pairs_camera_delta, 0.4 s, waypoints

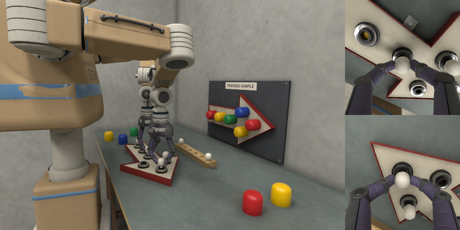R -41 167 771, 0 99 17, -93 -6 37, 20, tips 0 -19 146, 0 18 146. L -103 144 905, 0 99 16, 88 8 -46, 20, tips 0 18 146, 0 -18 146. Base. Camera 351, 0 -99 -16

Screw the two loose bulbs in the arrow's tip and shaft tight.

R: position x=-1 y=-1 z=+0 rotation rx=+0.2 ry=+55.7 rz=+9.7 grip=-15 thumb thumb_x=+0 thumb_y=+10 thumb_z=-4 index index_x=+0 index_y=-16 index_z=-6 | L: position x=+0 y=+0 z=+0 rotation rx=-0.2 ry=+53.4 rz=+8.8 grip=-15 thumb thumb_x=+0 thumb_y=-12 thumb_z=-4 index index_x=+0 index_y=+16 index_z=-6 | base forward=+0 left=+0 turn_left=+0.0
